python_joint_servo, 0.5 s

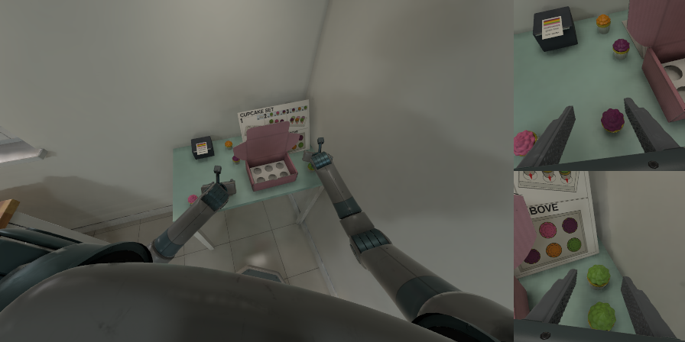R joints 29 11 -32 77 -4 -55 -142, 799 -166 106, 75 -3 -66, -5 -100 0, 69. L joints -2 22 -28 127 -15 -88 -127, 509 259 130, 62 24 -75, 36 -93 0, 77. Torso joints 931. Base. Head 11 54. Camera 126 15 826, 57 12 -82, 20 -98 0
right.servo_j([0.500, 0.193, -0.560, 1.349, -0.074, -0.968, -2.480])
right.gripper.move(0.069)
left.servo_j([-0.036, 0.389, -0.483, 2.208, -0.260, -1.540, -2.218])
left.gripper.move(0.077)
torso.move(0.931)
base.move(0.000, 0.000, 0.000)
head.move(0.201, 0.951)

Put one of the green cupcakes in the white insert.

right.servo_j([0.500, 0.192, -0.560, 1.346, -0.075, -0.965, -2.480])
left.servo_j([-0.375, 0.629, -0.315, 2.328, -0.238, -1.305, -2.083])
left.gripper.move(0.070)
base.move(0.000, 0.000, -0.001)
head.move(0.198, 0.951)
